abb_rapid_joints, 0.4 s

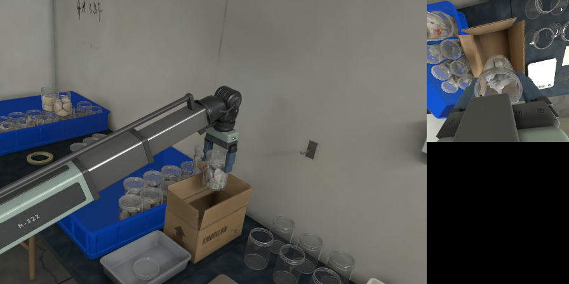R joints 8 110 144 177 0 -110 -8, 816 -103 298, 0 0 -100, 0 -100 0, 83. Camera -34 -773 852, 70 58 -41, 68 -72 14
MoveAbsJ [7.6,109.6,143.7,177.3,-0.2,-109.6,-7.5], vmax, fine, tool0;
g_MoveTo 82.7;

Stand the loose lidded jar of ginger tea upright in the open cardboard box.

MoveAbsJ [7.5,104.1,132.1,164.9,-0.1,-104.1,-7.4], vmax, fine, tool0;
g_MoveTo 76.8;
